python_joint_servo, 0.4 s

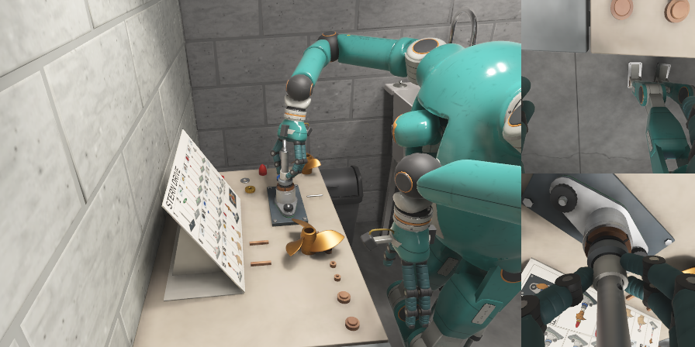R joints 82 71 -74 122 80 -63 -65, 440 -159 916, 21 24 -95, -72 70 2, 22, tips 0 -20 145, 12 18 147, -12 20 147. L joints 54 97 -52 143 -94 75 -27, 276 307 907, 0 0 -100, 0 -100 0, 126, tips 0 75 145, 12 -74 147, -12 -74 147. Torso joints 471. Base. Camera 535 842 1453, -2 -88 -47, -100 5 -5
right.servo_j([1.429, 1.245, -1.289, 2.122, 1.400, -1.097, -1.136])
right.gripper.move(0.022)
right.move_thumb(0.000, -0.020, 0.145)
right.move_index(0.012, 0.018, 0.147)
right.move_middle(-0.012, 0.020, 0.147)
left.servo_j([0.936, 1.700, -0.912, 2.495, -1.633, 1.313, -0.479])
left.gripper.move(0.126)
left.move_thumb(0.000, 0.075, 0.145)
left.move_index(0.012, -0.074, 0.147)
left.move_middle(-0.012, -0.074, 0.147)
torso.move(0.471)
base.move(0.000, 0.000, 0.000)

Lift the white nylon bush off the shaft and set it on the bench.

right.servo_j([1.444, 1.253, -1.278, 2.127, 1.422, -1.111, -1.139])
right.gripper.move(0.007)
right.move_thumb(0.000, -0.010, 0.142)
right.move_index(0.012, 0.013, 0.145)
right.move_middle(-0.012, 0.012, 0.145)
left.servo_j([0.936, 1.700, -0.912, 2.495, -1.633, 1.312, -0.479])
